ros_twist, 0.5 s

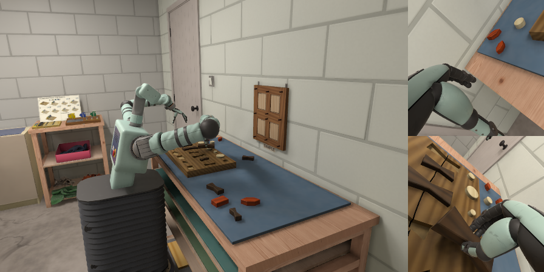R 506 -19 91, 4 7 -100, 42 91 8, 15, tips 13 26 104, 18 53 105, 4 54 105. L 498 460 145, -1 -1 -100, -97 25 0, 81, tips 13 10 103, 18 -89 104, 3 -90 105. Base. Camera -112 -1420 568, 38 89 -27, 91 -40 -3

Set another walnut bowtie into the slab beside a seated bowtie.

right_twist: {linear: {x: -0.098, y: 0.207, z: -0.001}, angular: {x: -0.01, y: 0.01, z: 0.49}}
right_gripper: {position: 0.000}
right_thumb: {thumb_x: 0.000, thumb_y: 0.000, thumb_z: 0.000}
right_index: {index_x: 0.000, index_y: 0.000, index_z: 0.000}
right_middle: {middle_x: 0.000, middle_y: 0.000, middle_z: 0.000}
left_twist: {linear: {x: 0.000, y: 0.001, z: 0.000}, angular: {x: 0.00, y: 0.00, z: 0.00}}
left_gripper: {position: 0.081}
left_thumb: {thumb_x: 0.000, thumb_y: 0.000, thumb_z: 0.000}
left_index: {index_x: 0.000, index_y: 0.000, index_z: 0.000}
left_middle: {middle_x: 0.000, middle_y: 0.000, middle_z: 0.000}
cmd_vel: {linear: {x: 0.000, y: 0.000}, angular: {z: 0.000}}
